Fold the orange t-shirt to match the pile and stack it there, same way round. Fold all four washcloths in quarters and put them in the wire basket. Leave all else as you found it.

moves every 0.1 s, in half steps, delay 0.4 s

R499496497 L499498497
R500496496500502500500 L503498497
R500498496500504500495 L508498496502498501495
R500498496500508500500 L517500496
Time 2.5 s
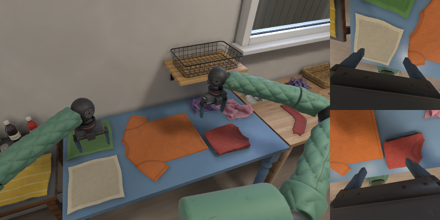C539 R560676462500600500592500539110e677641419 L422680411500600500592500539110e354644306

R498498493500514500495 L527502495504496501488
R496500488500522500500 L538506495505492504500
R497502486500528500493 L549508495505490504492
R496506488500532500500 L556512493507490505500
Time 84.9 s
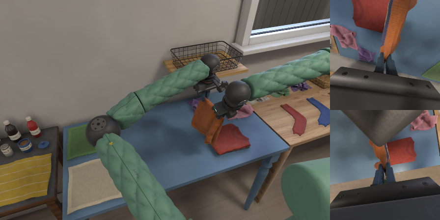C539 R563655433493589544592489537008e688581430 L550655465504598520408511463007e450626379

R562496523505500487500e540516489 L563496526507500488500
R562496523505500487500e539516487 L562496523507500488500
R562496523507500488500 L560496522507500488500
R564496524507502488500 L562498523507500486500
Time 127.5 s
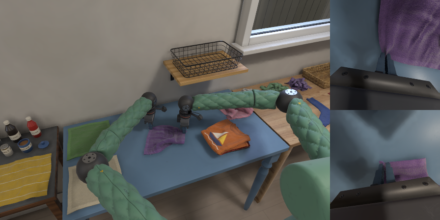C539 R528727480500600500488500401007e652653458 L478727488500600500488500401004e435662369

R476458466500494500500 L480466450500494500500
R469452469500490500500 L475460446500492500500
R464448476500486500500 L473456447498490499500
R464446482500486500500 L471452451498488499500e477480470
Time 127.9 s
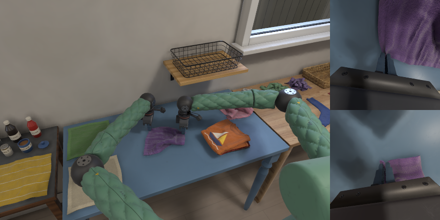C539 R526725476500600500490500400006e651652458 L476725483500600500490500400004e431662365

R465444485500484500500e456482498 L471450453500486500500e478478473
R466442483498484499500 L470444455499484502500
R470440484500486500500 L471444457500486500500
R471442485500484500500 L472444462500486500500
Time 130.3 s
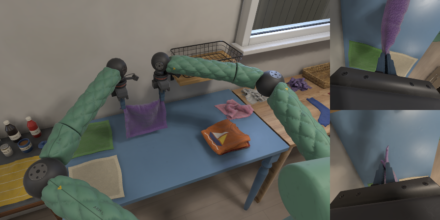C539 R496665479501600500539500408006e619625453 L448663459500600500539500408004e415634339

hold
R504498500 L505496498
hold
hold
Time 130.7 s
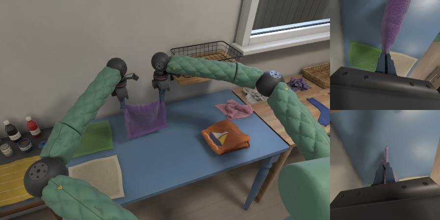C539 R496665479501600500539500408006e619625453 L448663459500600500539500408004e415634340

hold
hold
hold
hold
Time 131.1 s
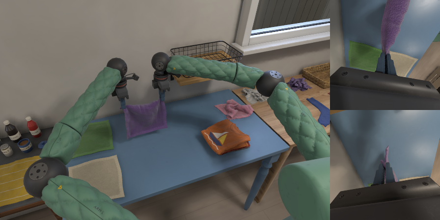C539 R496666479501600500539500408006e620625453 L449663459500600500539500408004e415634340

hold
hold
hold
hold
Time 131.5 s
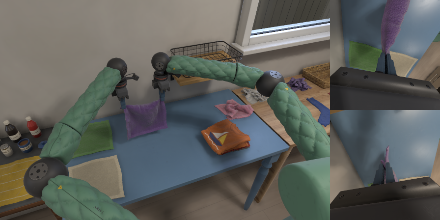C539 R496666479501600500539500408006e620625453 L449663459500600500539500408004e415634340

hold
hold
hold
hold
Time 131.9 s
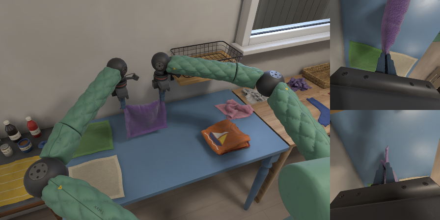C539 R496666479501600500539500408006e620625453 L449663459500600500539500408004e415634340

hold
hold
hold
hold
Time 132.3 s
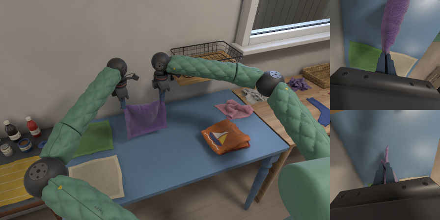C539 R496666479501600500539500408006e620625453 L449663459500600500539500408004e415634340

R503500497 L503500497
R506504496 L504504495502500501500
R507512494501500503500 L505512493
R507518492503500503500 L507520492504498501500
R509526486505498504500 L509528488506498502500
R509532482505498504500 L510534485506500502500e492520488
R512536479506500502500 L512536479506500502500
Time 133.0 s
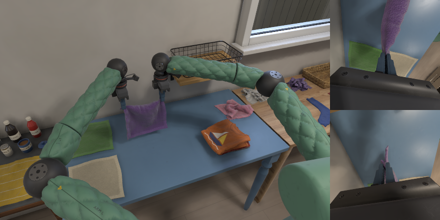C539 R496666479501600500539500408006e620625453 L449663459500600500538500408004e415634339

R514536473506500502500 L514536473506500502500
R516536468 L516538468506500502500
R517532466503500503500 L517534466506500502500
R518532464505500504500 L518532464504498501500
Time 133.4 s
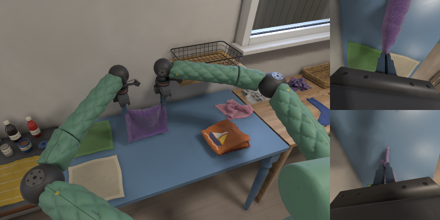C539 R497672476498600503539504408006e624628455 L450670456499600504539504408004e412637336

R518532462506500502500 L518532462504498501500
R519530460504500501500e507514503 L518532462504500501500
R519528460504500501500 L518530462506500502500e490514475
R519526460504500501500 L518528462506500502500
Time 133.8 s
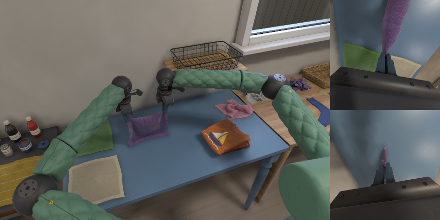C539 R500681470497600507539507408006e628631456 L452678450497600508539508408004e409641329

R519528460504500501500 L519526460506500502500
R518526462505500504500 L519528460504500501500
R519526460505500504500 L521528461504500501500
R519524460504500501500 L521528461504500501500
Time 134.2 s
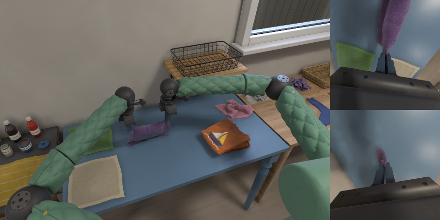C539 R503688462495599511539512409006e633633456 L456686442496599511539512409004e406645322

R520524458502500501500 L520526458504500501500
R519524460502500501500 L518524458
R519524460 L520526458
R519524460 L520524463
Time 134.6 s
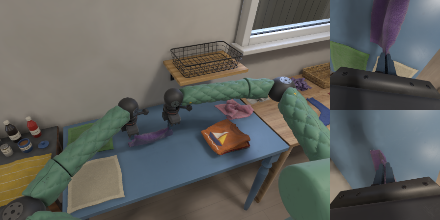C539 R506693455494599514539515409006e637635457 L459692435495599514538515409004e403648315

R518522462e499512502 L518524462e496508483
R517518466 L517520466
R516514470 L516514470
R514514475 L513512477
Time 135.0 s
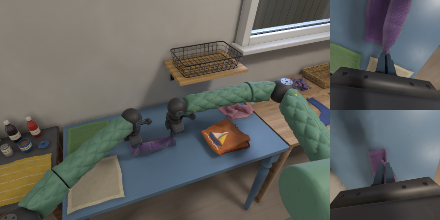C539 R510700445493599516538517409006e639638457 L463699425494599516538517409004e401651309

R509508482 L509508482
R507504488 L507506488
R505500491 L505502491502500501500
hold
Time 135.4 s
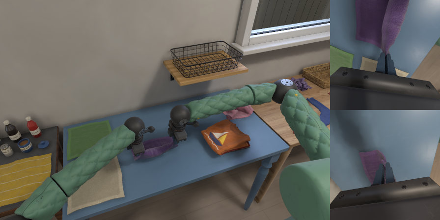C539 R514705438493599516538517409006e640639458 L466704418494599516538517409004e400652304

hold
hold
hold
R501498503 L501496503
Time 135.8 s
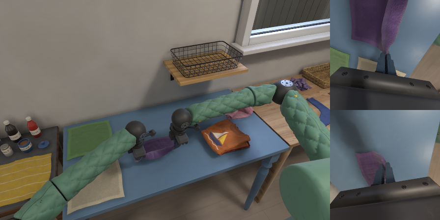C539 R515706435493599515538517409006e640640458 L467706415494599516538517409004e400653302

R500498506498500499500 L499496508498500499500
R498498512496502499500 L496496516496500499500
R497498518494502498500 L495498524494502498500
R497500526493502497500 L493498530493502497500
R495500530491502497500 L489498534493502497500
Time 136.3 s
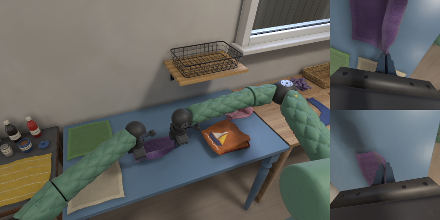C539 R515706435493599515539517409006e640640458 L467706415494599516538517409004e400653302

R493500531489502496500 L489500536492502499500
R493500531491502497500 L489500536491502497500
R493504531491504497500 L489502536491502497500e512500547
R493506530491504497500 L489504536491502497500
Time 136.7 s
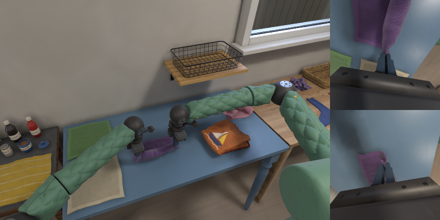C539 R514707440496599510537511408006e640641458 L465706421496599511538511408004e401653307

R493510530493502497500 L489508536493502497500
R495514530493502497500 L491512537491502497500
R494518528491502497500 L489516534491502497500
R495520526491502497500 L490520533491502497500
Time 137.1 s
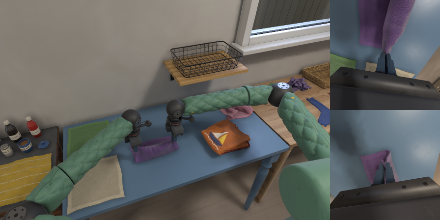C539 R511708447499600502536503407006e638643458 L462707429499600504536504407004e403653315

R495520524493502497500 L491522531493502497500
R496520522495502496500 L491522529492502499500
R497522518494502498500 L493522525494502500500
R498526516494502498500 L495524524494502498500
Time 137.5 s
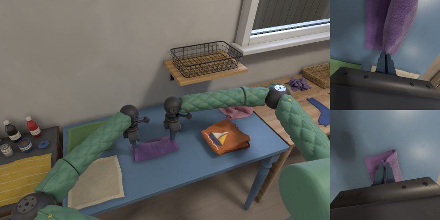C539 R510712454502600496534495406006e636647458 L460711437502600497535497406004e406654323

R498526516e477520498 L494526521494502498500e518514539
R498524512496500499500 L496526518494502498500e516510536
R499518508496500499500 L498522512e514516526
R500516506 L499518508498500499500e512520524
